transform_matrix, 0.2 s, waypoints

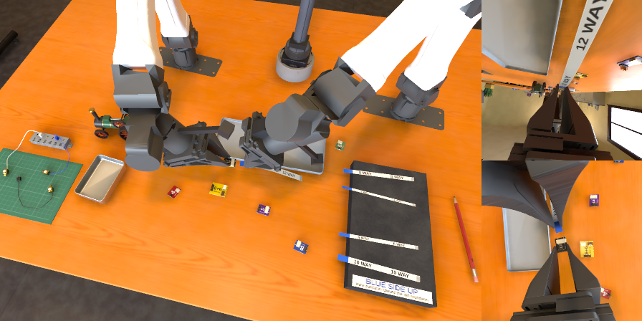R 360 -77 55, -11 51 -85, 98 18 -2, 19. L 350 -25 52, 15 -74 -65, 98 19 1, 12. Camera 651 56 620, -46 -15 -87, -30 95 -1
right matrix: -0.144 0.984 -0.108 0.360 0.843 0.179 0.508 -0.077 0.519 -0.018 -0.855 0.055; gripper: 0.019
left matrix: -0.117 0.981 0.155 0.350 0.641 0.194 -0.743 -0.025 -0.759 0.013 -0.651 0.052; gripper: 0.012

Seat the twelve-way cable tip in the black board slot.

right matrix: -0.144 0.984 -0.107 0.360 0.843 0.179 0.508 -0.077 0.519 -0.017 -0.855 0.055; gripper: 0.014
left matrix: -0.120 0.975 0.185 0.349 0.638 0.219 -0.738 -0.028 -0.761 0.029 -0.648 0.052; gripper: 0.007
